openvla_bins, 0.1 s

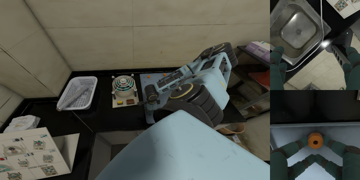R 122 148 668, 15 61 78, -5 -78 62, 19, tips 18 -17 130, 19 19 131, -19 5 126, -19 -5 126. L -396 360 56, 0 63 78, 67 -58 46, 112, tips 19 66 131, 19 -66 131, -19 -66 131, -19 66 131. Base. Head -48 51. Camera 638, 0 -62 -78

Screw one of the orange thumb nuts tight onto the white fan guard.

126 123 123 128 125 124 10 128 128 128 128 128 128 128 128 129 128 128 129 128 128 128 128 128 128 255 128 128 128 128 128 128 128 128 128 128 128 128 128 128 128 128 128
